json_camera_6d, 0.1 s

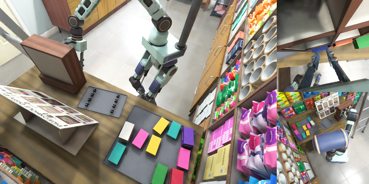R -400 -169 948, -19 81 55, -93 -32 16, 30. Base. Camera 1656, 7 -57 -82
{"arm": {"position": [-0.400, -0.169, 0.948], "rotation": [-0.305, 0.484, -0.821, -0.933, -0.323, 0.156], "gripper": 0.030}, "base": [0.000, 0.000, 0.000]}

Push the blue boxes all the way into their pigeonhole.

{"arm": {"position": [-0.396, -0.174, 0.952], "rotation": [-0.305, 0.483, -0.821, -0.933, -0.323, 0.156], "gripper": 0.067}, "base": [0.000, 0.000, 0.000]}
